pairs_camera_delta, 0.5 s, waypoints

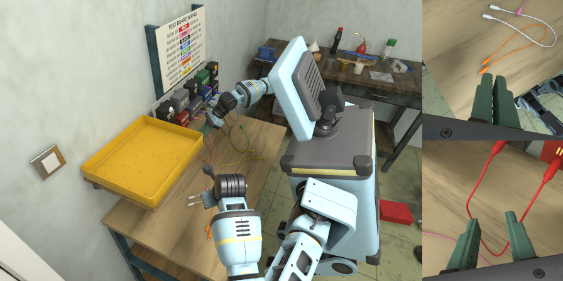R -44 -39 1248, -59 72 36, -33 -63 70, 31. L 11 205 831, -18 40 90, 92 -25 30, 4. Base. Camera 981, 1 -75 -66

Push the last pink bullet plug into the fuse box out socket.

R: position x=+8 y=+85 z=-55 rotation rx=+0.1 ry=-29.0 rz=-26.0 | L: position x=+0 y=+0 z=+0 grip=+3 | base forward=+0 left=+0 turn_left=+0.0
